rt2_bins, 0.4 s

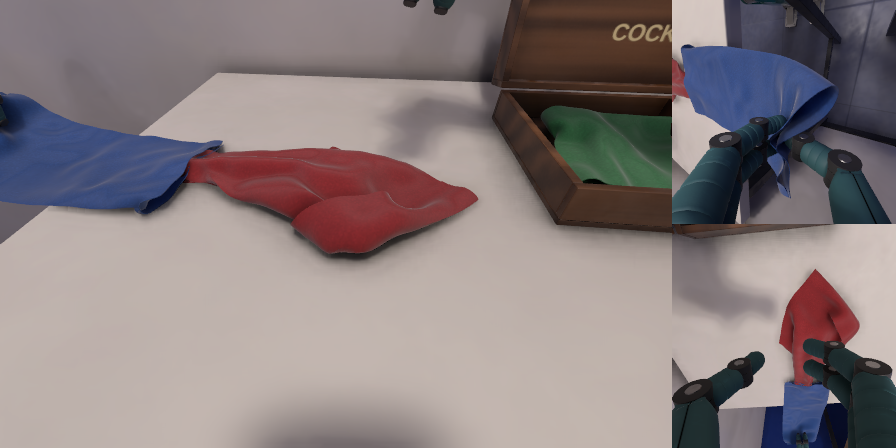R 504 -32 161, 2 17 -98, -100 4 -1, 37, tips 0 -28 145, 12 26 146, -12 27 146. L 485 424 39, -2 -54 -84, 1 84 -54, 0, tips 0 5 146, 12 -5 148, -12 -5 147. Base. Head 6 41. Camera 192 8 182, 75 8 -66, 10 -99 0

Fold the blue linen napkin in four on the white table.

0 128 128 128 128 128 128 180 128 128 128 128 128 128 128 128 128 126 119 147 145 128 125 255 128 128 128 128 128 128 128 128 128 128 128 128 128 128
